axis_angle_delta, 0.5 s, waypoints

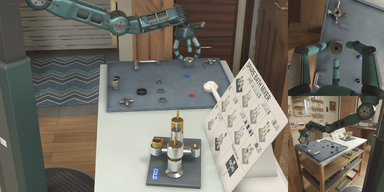R 654 -309 72, 18 -9 -98, -83 -54 -10, 62, tips 0 -39 152, 34 20 153, -34 19 153. Base. Camera -944 -1539 956, 63 60 -48, 69 -73 -1

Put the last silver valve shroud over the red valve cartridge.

position: 0.0 0.0 -3.4; rotation: 0.47 -0.88 -0.04 0.1; gripper: 6.2; thumb: 0.0 0.1 0.0; index: 0.0 0.0 0.0; middle: 0.0 0.0 0.0
base: 0.0 0.0 0.0
